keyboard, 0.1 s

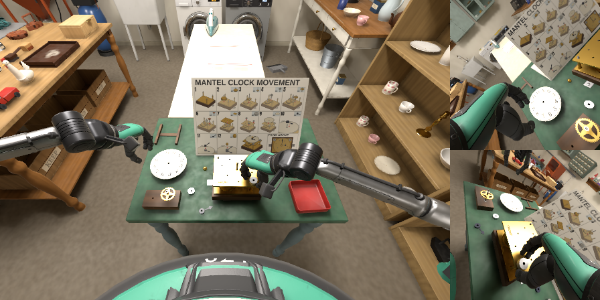R 87 520 291, -1 100 -1, -68 0 73, 31, tips 15 24 125, 23 69 126, 6 70 126, -10 40 66, -21 39 60. L -252 457 350, -1 100 0, -25 0 -97, 36, tips 15 -21 124, 23 -72 125, 6 -72 125, -10 -40 66, -22 -40 60. Base. Head 0 52. Camera 1488, 0 78 62, 100 0 0

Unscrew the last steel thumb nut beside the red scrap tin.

R> w1 e12 L> x1
